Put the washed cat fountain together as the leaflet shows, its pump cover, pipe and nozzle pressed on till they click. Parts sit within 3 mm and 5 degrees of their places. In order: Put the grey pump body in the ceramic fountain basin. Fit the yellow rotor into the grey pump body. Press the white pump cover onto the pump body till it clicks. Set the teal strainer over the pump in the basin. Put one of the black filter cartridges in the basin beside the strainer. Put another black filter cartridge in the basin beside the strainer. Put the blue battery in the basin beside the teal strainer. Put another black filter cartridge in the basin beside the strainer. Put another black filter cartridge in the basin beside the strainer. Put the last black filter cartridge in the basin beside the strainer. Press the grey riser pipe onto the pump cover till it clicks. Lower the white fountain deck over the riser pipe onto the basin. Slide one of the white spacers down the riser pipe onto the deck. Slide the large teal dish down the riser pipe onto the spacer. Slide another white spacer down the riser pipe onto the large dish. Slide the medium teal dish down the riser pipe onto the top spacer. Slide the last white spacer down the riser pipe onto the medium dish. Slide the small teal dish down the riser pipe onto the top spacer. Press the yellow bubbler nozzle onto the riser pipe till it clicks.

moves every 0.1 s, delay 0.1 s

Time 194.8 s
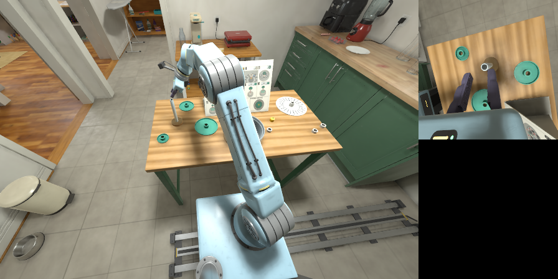C553 R449608407443582493488501599029e505550335

R497510500
R500507500500500500500
hold
hold
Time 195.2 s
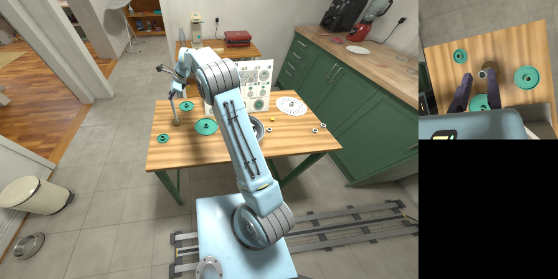C553 R447611407443582493487500599029e504550335

hold
hold
R501506499499500500500
R502515498
R501527499
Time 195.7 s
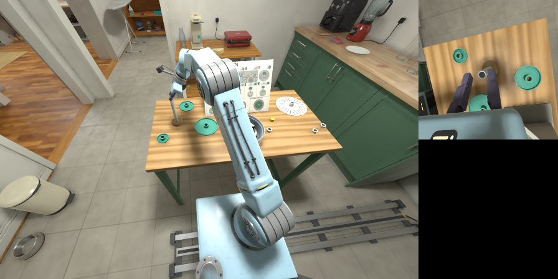C553 R448615407443582492488501599029e504551336

R501535499
R500540500
R500541500
R500535500
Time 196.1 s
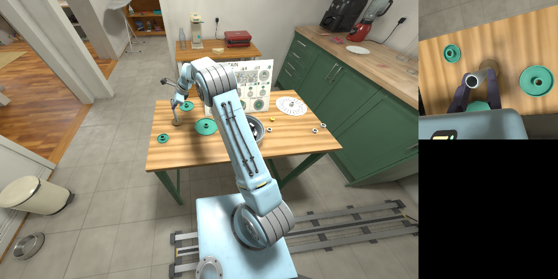C553 R448631407443582492488501599029e503556340

R501528499
R501520498
R500514498
R500507499
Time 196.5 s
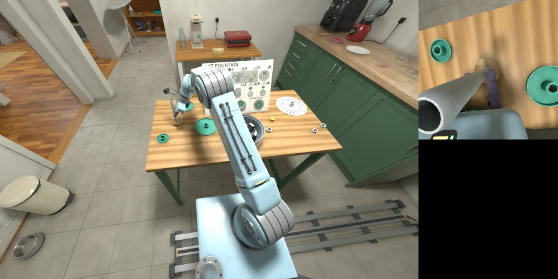C553 R448641406443582492488501599029e502559342

hold
hold
hold
R500499500500500500471
hold
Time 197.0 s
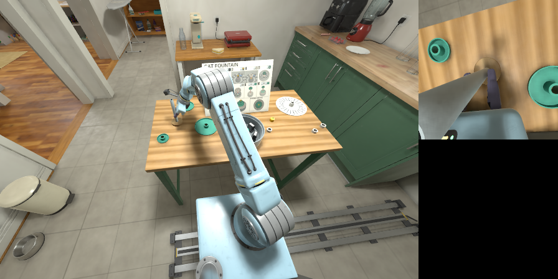C553 R448641406443582492488501599026e502559342

R500500500
hold
hold
hold
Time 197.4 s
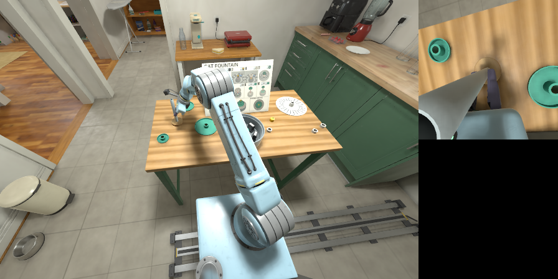C553 R448641406443582492488501599016e502559342

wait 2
R500492500
R501482500500499500500
R510471497500496500500
R522467493500492500500
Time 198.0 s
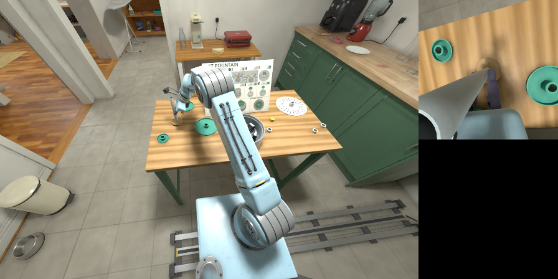C553 R449636406443582491486501599016e504556340

R537471489500486501500
R549479485499480500500
R555487484499478500500
R557492482499477500500
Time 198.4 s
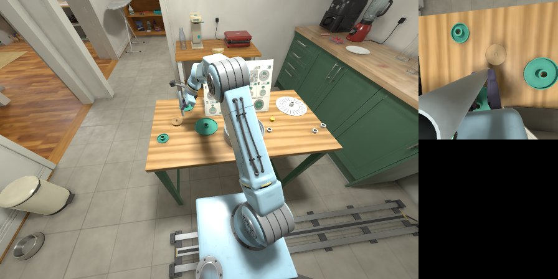C553 R466624401446581479464500593016e516548339

R560495481500476500500
R559497481500476499500
R559498481499475499500
R562498481499475500500
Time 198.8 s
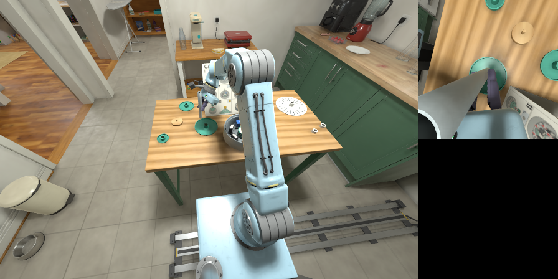C553 R492622393456582462434499575016e529545338

R561498481499476500500
R561497481500476500500
R559499482500476499500
R557500482500477499500
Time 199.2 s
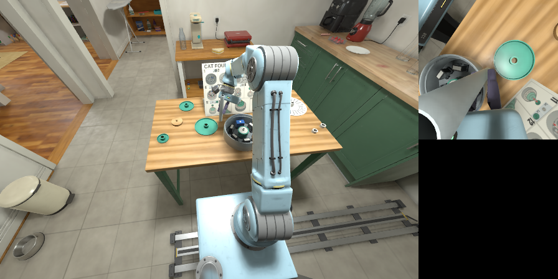C553 R518621384472582450412498547016e540542336

R552500483499480500500
R543502486499483500500
R533506490500486500500
R522508493500491499500
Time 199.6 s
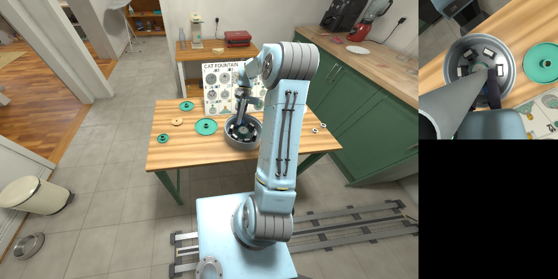C553 R539621378487582444402498520016e547540334

R511511497500495499500
R503512499
R500508500
hold
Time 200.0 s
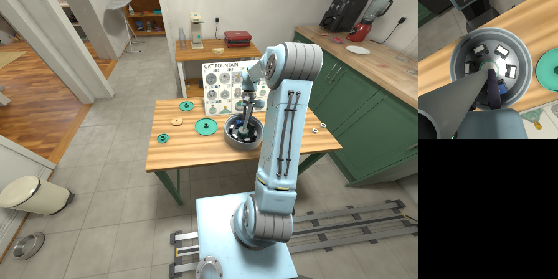C553 R543626376491582443401499514016e547541335

hold
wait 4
R500501500
R501502500
R501503500
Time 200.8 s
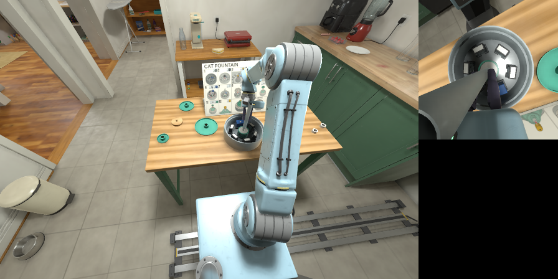C553 R544626376491582443401499514016e547541335

R500503500
R500504500
R500506500
R500509500
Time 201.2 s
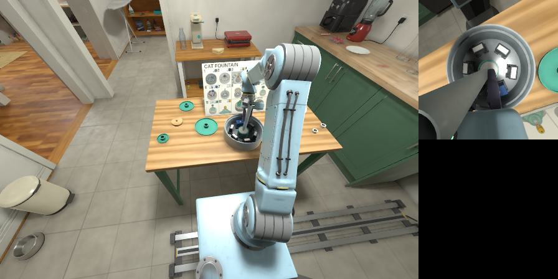C553 R544629376491582443401499514016e548542336

R500510500
R500507500
hold
hold
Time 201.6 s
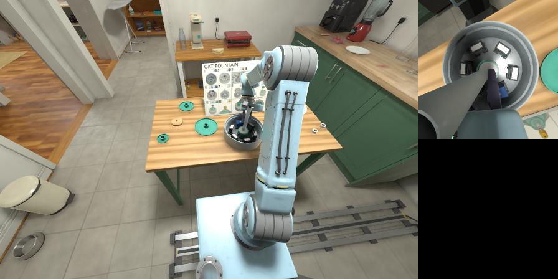C553 R543631377491582443401499514016e548543337

R500505499501500501500
R500507499
R500509499501500501500
R500509498
hold
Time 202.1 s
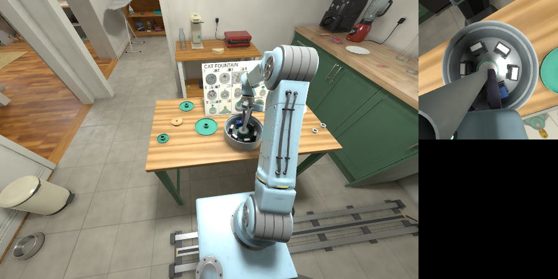C553 R543631377490582444401498514016e548543337

hold
hold
R500506500
R500502500500500500500
R500499500500500500500
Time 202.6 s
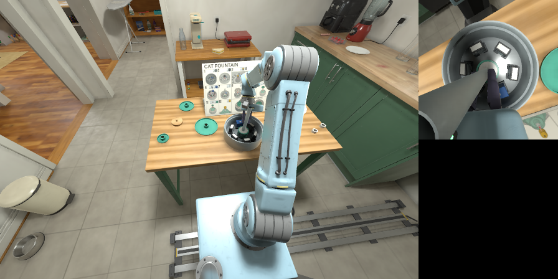C553 R543631376491582443401499514016e548543337

R500497500
R500498501
R500501501
hold
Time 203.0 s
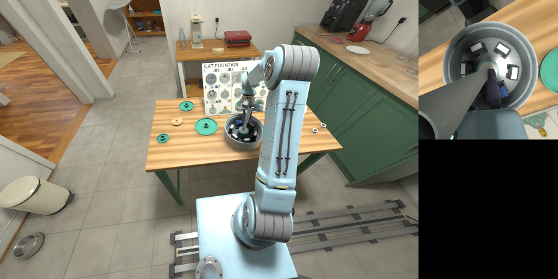C553 R543631376491582444401498514016e548543337

hold
R500500500
hold
R500500500500500500510
R500500500500500500508
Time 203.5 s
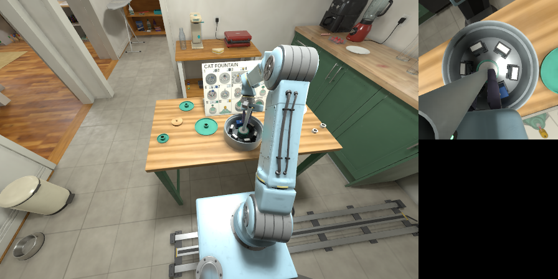C553 R544631376491582444401498514016e548543337

hold
hold
hold
hold
R499494503
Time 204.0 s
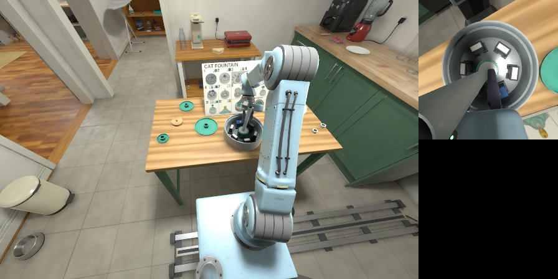C553 R543631376491582444401498514025e548543337

R499485507
R500474514
R504467520500498500516
R514470524499491500500
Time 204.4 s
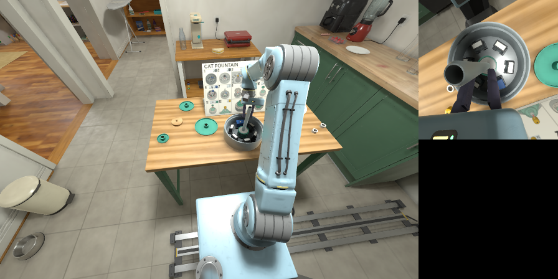C553 R544621382491582444401498513027e547542337

R526479527499482500500
R538492529500473500500
R546502528500467500500
R550510527499465499500
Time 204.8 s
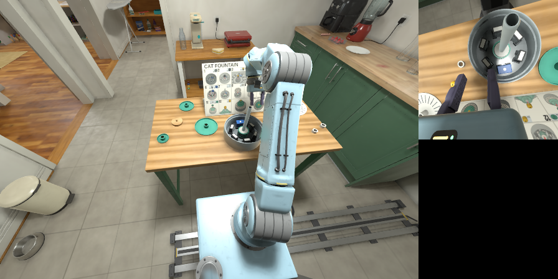C553 R559616394512582444403498476041e550550344

R553514526500463499500
R554516526500462500500
R554516525500463500500
R556518527500462499500
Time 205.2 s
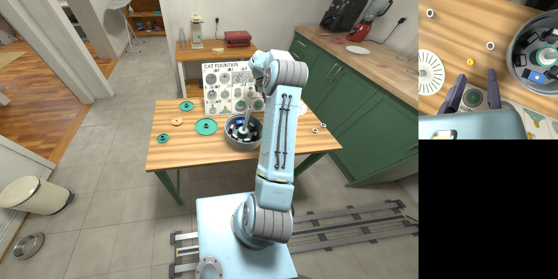C553 R582622405539582459430498429041e555556348

R556518527501462499500
R556517528501462500500
R556517529501462500500e533507496
R556518530501462499500e537510495
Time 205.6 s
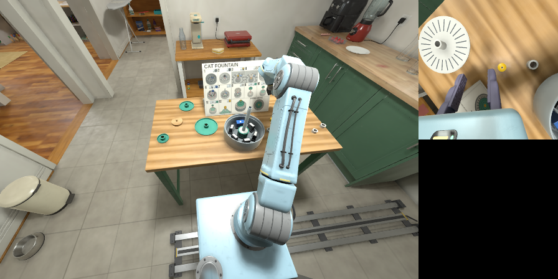C553 R610631419556583491485499401041e566559347

R556517531501462499500e539514495
R553518531500463500500e540519495
R551518530501465500500e541524495
R545517527501469500500e538528496
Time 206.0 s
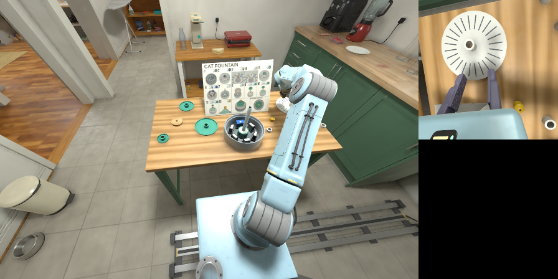C553 R630637430554582518532500405041e583568346

R537515523501474500500e533529497
R528515518501480500500e526527499
R519515511501487500500e517522501
R509515506501493500500e511516501
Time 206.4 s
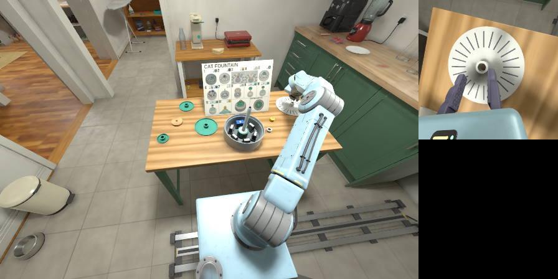C553 R643645438545582534559501420041e594579345

R503513502
R500507500
hold
hold
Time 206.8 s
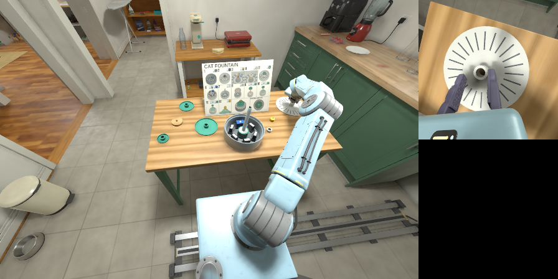C553 R644647438545582535560501420041e596582345

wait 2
R501505502499500500500
R502510503
R501515503
R500516501
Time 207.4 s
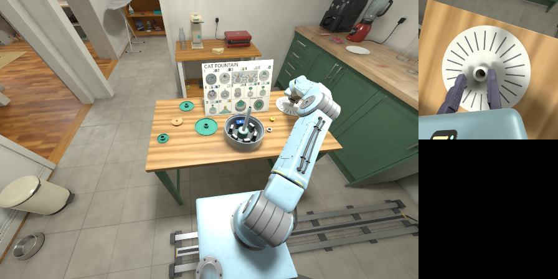C553 R644650439545582534560501420041e596585347

R500515501
R500511501
hold
R499501500
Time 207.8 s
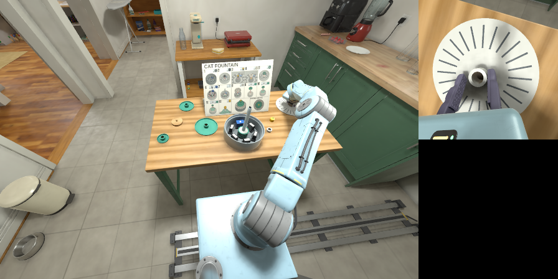C553 R644656439545582534560501420041e596588348

hold
R500500500
R500500500500500500478
hold
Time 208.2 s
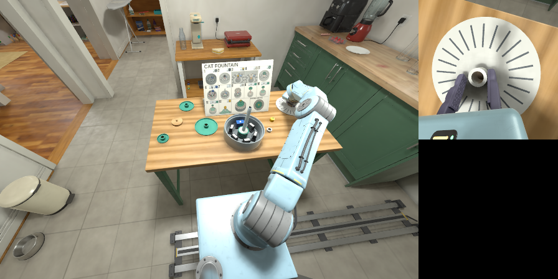C553 R644656439545582535560501420039e596588348

hold
hold
hold
hold
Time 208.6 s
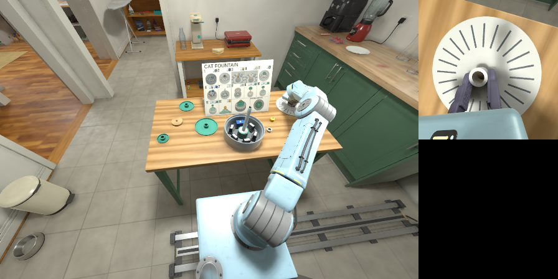C553 R644656439545582535560501420027e596588348

hold
hold
R501491500
R500480500
R496464497500501500500
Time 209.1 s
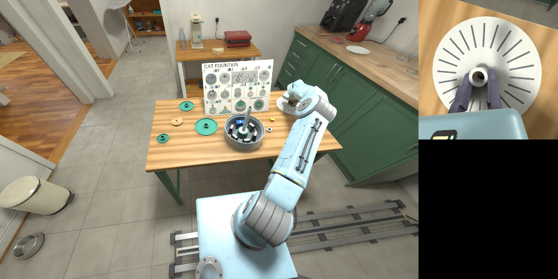C553 R644652439545582535560501420027e595586347

R490454493
R482449487500501500500
R473452481500502501500
R465458475500503501500
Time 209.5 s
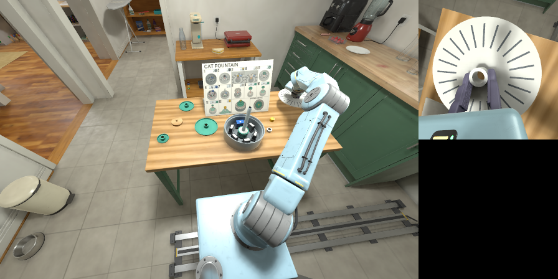C553 R636631434545582534559501419027e591567341

R460464470500504500500e480449474
R456470467499504500500e477453473
R452474465499504500500e473456473
R451477465500505501500
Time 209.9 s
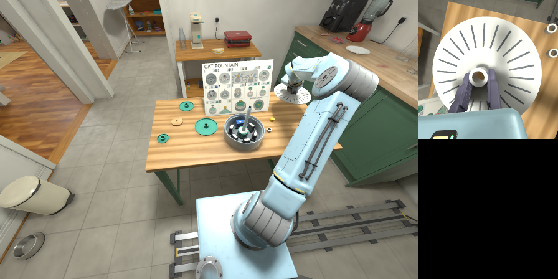C553 R617617420548582531554500416027e581546329

R450478465500505501500
R451479465500504500500
R450479465499504500500
R450478465499504500500
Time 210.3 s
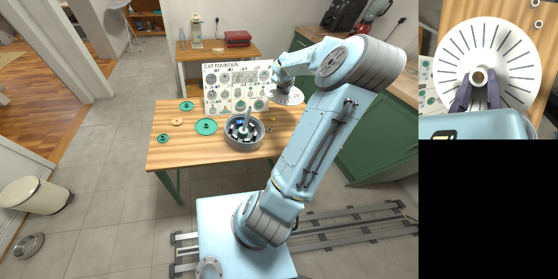C553 R593606403549582527548500412027e567531316

R450478465500504501500
R450479465500505501500
R450480465499505500500
R450481465499504500500
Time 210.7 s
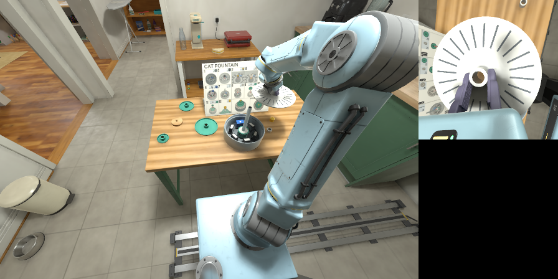C553 R571596388551582524543500410027e553522302

R452484466500504500500
R454490468500504500500
R458497471500503500500
R469509479500502501500
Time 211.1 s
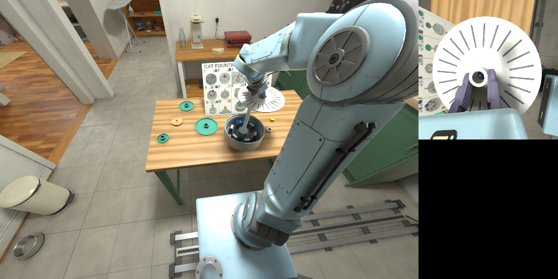C553 R554593376552582522539500408027e544517291

R481519488500502501500
R492521495
R497515499
R499507500
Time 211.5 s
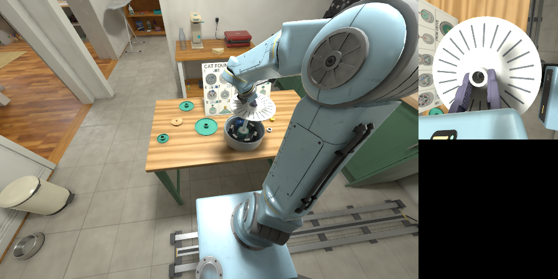C553 R548600373552583521537500407027e543518293

R500503500
hold
hold
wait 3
R499500502
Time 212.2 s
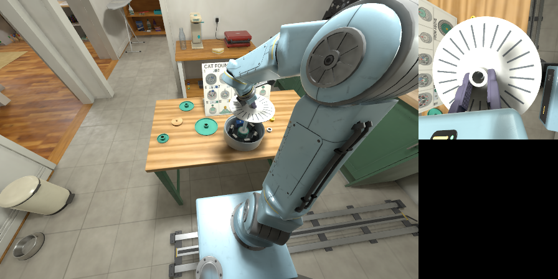C553 R548601372552583521537500407027e544518293

R498501503500500499500e504502506
R498501503
R499501502
R499501501
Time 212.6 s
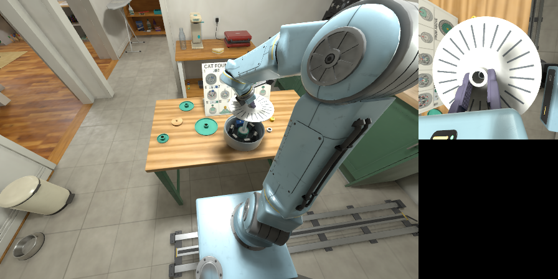C553 R548601374553582521537500407027e545519295

R499502501
R500504500
R500505500
R500505500
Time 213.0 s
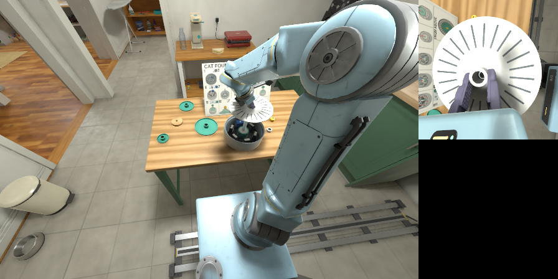C553 R548603374553582521537500407027e545519297

R500504500
hold
hold
hold
R500508500
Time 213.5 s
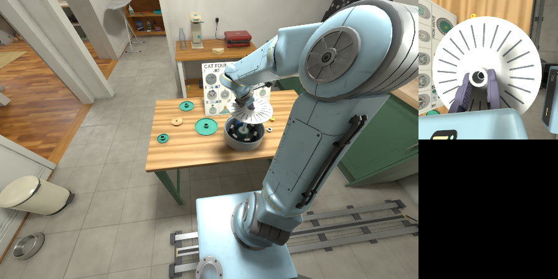C553 R548604374553582521537500407027e545519297

R500518500
R500528500
R499534500
R499536500
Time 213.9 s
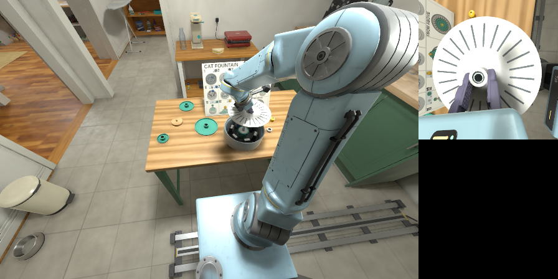C553 R548613374553582521537500407027e546522304

R500536500
R500535499
R500535499
R500530500
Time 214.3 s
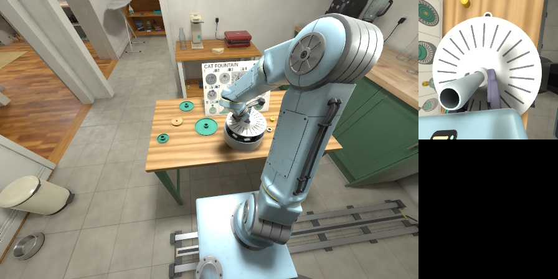C553 R548630374553582521537500407027e547527316

R500524500
R499516500
R500510500
R500505500
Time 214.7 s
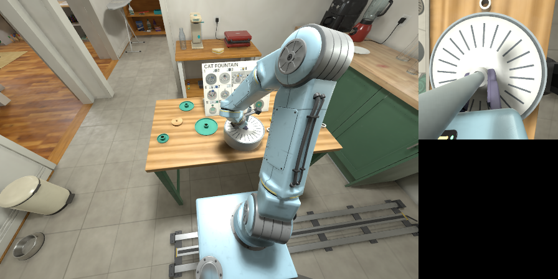C553 R548639374553582521537500407027e547531322

hold
hold
R500501500499500500510
R500501500499500500509
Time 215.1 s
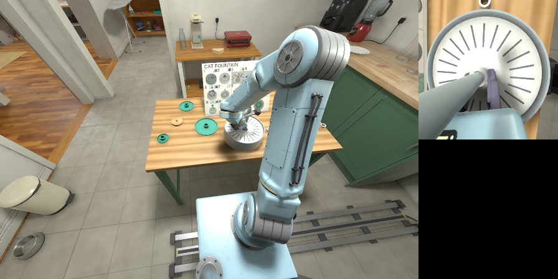C553 R548640374553582520536500407028e547531323

hold
hold
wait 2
R500492499
R501482498e503491485
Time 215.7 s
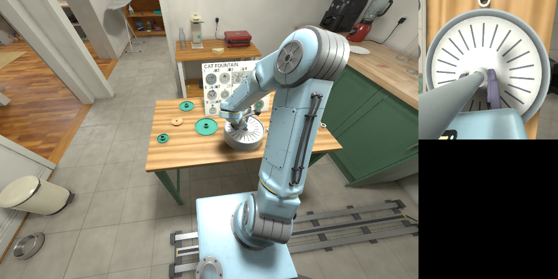C553 R548640373553582520537499407036e547531322

R501467498e503485474
R501455499
R500447499
R500447500
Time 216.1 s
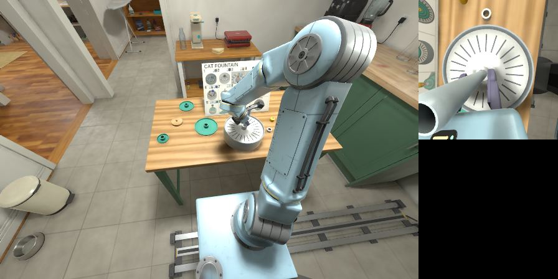C553 R548623373553582520537499407036e547523307

R501449501
R504456500500501500500
R515470500500506500500
R527485501500510500504
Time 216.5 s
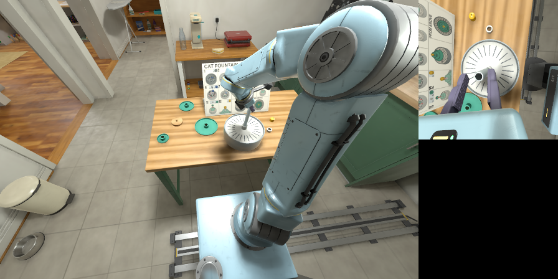C553 R549602373553583520536500407036e545518295

R540503503500515500500
R549517503500518500500
R554524503500519500500
R553525503500519500500e525513527
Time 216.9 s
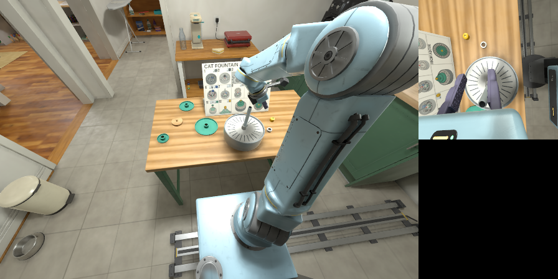C553 R568605374556583506512499401040e551521302

R553526503500520499500e528515528
R555526504500520499500
R553525503501520500500
R552525503501520500500
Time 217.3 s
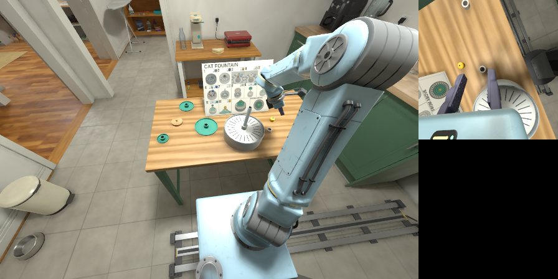C553 R592617375556582489482499402040e563529314

R554526504500520500500
R553525505500519500500
R554525505500519499500
R555525505500519499500e533535524
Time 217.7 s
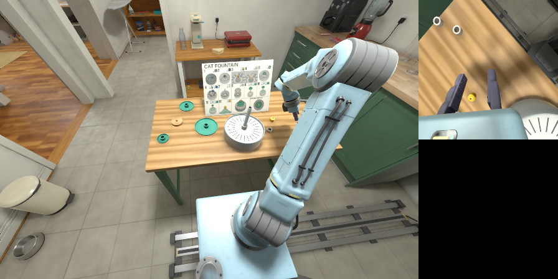C553 R618629377549582471450499414040e576541326

R554525506500519500500e534538522
R552524505501519500500e532541521
R547524505501517499500e528541519
R540522504500514499500e523539516
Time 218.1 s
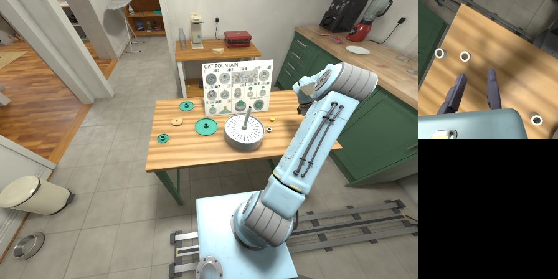C553 R641640379539583459427500431040e589558335

R528520504500510500500
R518519502500506500500
R507516501
R502513501500501499500
